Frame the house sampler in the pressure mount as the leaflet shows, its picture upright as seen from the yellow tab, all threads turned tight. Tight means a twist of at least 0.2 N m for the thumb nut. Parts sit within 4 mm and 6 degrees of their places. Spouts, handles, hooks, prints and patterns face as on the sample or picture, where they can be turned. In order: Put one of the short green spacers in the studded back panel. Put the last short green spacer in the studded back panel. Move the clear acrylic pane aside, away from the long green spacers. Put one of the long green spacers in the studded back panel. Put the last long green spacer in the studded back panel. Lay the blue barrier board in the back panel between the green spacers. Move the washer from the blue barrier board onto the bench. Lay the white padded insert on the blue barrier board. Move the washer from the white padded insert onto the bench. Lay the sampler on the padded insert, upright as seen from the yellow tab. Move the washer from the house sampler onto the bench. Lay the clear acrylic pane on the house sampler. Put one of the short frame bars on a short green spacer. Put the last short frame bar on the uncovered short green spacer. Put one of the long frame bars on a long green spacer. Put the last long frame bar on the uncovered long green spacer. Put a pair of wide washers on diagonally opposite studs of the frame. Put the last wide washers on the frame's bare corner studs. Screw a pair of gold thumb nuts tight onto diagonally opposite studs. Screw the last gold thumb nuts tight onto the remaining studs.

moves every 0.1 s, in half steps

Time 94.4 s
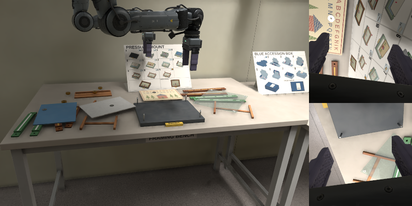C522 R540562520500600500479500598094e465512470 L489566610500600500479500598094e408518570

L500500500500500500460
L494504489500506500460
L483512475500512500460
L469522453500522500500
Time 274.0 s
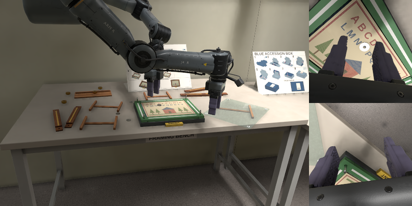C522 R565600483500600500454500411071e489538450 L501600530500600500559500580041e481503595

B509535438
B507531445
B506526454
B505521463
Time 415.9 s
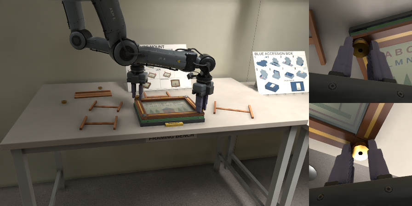C522 R555608503500600500577500563025e472538474 L480608539500600500594500465026e404541574

R502500500502608500500 L500502500500612500500
R502500500500610500500 L500502500500612500500
R502500500500610500500 L500502500500612500500e533494522
R502500500500610498500 L500502500500612500500e512498512
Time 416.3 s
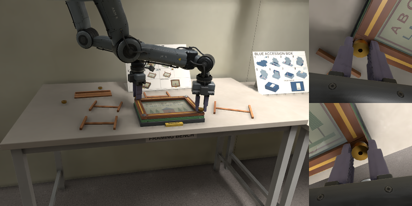C522 R555608503500600500599500484025e474536481 L480608539500600500536500407026e412539577

R502500500500610498500 L500502500500612500500e503500508
R502500500500610500500 L500502500500612500500e501500506
R502500500500608500500 L500502500500612500500e499500504
R502500500500608498500 L498502500500612500500e499500504
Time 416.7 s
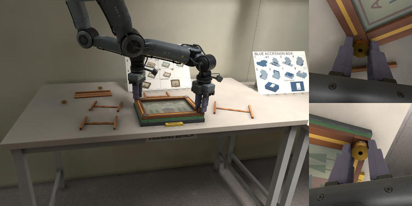C522 R555608503500600500553500415025e477532490 L480608539500600500453500412026e412539578

R502500500500610498500 L500502500500610500500e510498510
R502500500500602500500 L500502500500602500500
R502500500500562500500e506488519 L500502502500564500500
R502500500500520500500 L500502502500522500500
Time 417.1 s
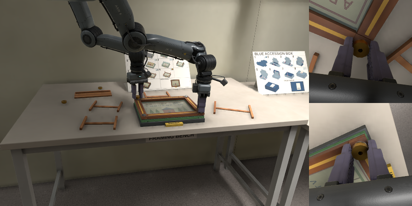C522 R555608503500600500496500400025e479528498 L480608539500600500411500454026e416538582

hold
hold
R502500500500498500512 L500502502500500500512
hold
hold
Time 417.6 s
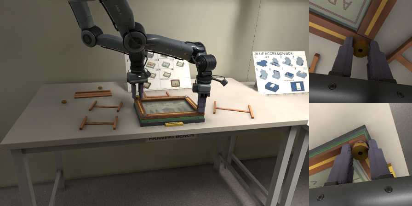C522 R555608503500600500496500400035e480528498 L480608539500600500411500455026e417537582

hold
hold
hold
R500500500500474500500 L500500498500474500500e483506485
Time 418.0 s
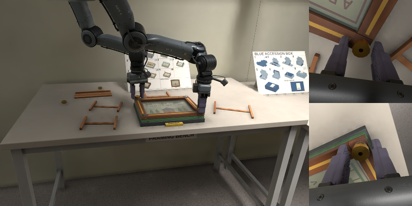C522 R555608503500600500499500400037e480528498 L480608539500600500412500452038e417537582

R500500500500430498500 L500500498500428500500
R497502496500400498500 L498500498500398500500
R498502498500390500500e483526450 L500500500500390500500
R502498502500390500500 L500500500500390500500
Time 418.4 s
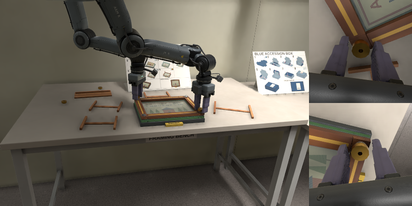C522 R555608503501600499568499426037e477532490 L480608539500600500470500405038e408540576

R500500500500392500500 L500498500500392498500
R498500500500390502500 L500500500502392498500
R500500500502390502500 L500500500502392500500
R502500500502392500500 L502500500500392500500
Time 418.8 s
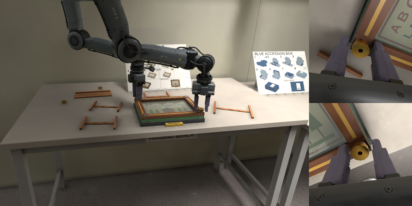C522 R555608503500600500600500503037e474536481 L480608539500600500552500414038e401541573

R500500500502392500500 L500500500500390500500
R498500500500392500500 L498500500500390500500
R500500500500392500500 L500500500502392500500
R502500500502390500500 L500500500502392500500
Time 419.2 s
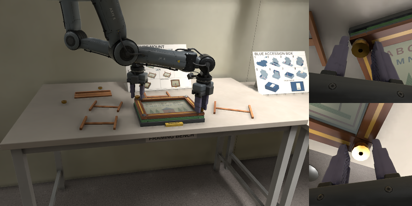C522 R555608503500600500564500577037e472538475 L480608539499600500598501482038e397541572

R502500500502392500500 L500500500500392498500
R500500500500392500500 L500500500500390498500
R498500500500390500500 L500500500500390500500
R502500500500390500500 L502500500500392500500
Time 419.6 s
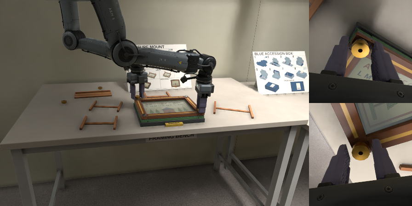C522 R555608503500600500484500599037e472538471 L480608539500600500578500562038e396541571

R502500500500392500500 L500500500500392500500
R500500502500392502500 L500500500500390500500
R500500500500390502500 L500500500500390502500e515500481
R500500500500390500500 L502500500500392502500
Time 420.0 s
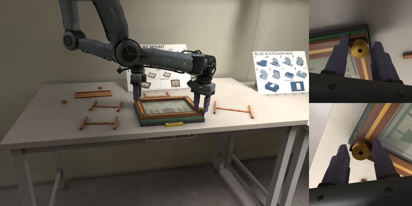C522 R555608503500600500415500553037e475538468 L480608539500600499505501600038e397541567

R500500500500392500500e529490482 L502500500502392500500
R500500500500392502500 L500500502502390500500
R502498500500392502500 L500500502500390500500
R500500500502390500500 L500500500500392500500
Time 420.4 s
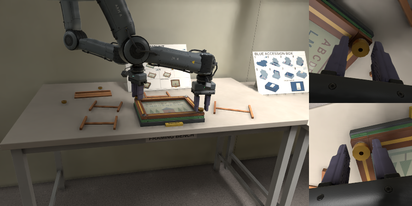C522 R555608503500600499404500472037e482535464 L480608539500600499428501569038e400540562

R498500500502390500500 L500500500500392500500
R500500500500392502500 L500500500500390500500e513494471
R502500500500392502500 L500500500500390502500e508498490
R500500502500392500500 L500500502502392502500e504500499
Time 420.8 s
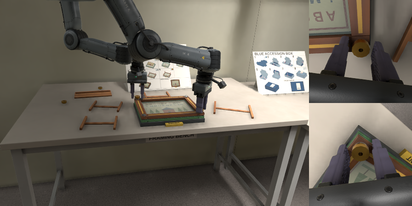C522 R555608503500600500458500409037e492530458 L480608539500600500400500491038e402539556

R498500502500392500500 L500500500502392500500e501500504
R500500500500392500500 L500500498500390500500e500500500
R500500500500390500500 L500500500500390500500e500502500
R500500500500416502462 L500500500500416500462e498502502
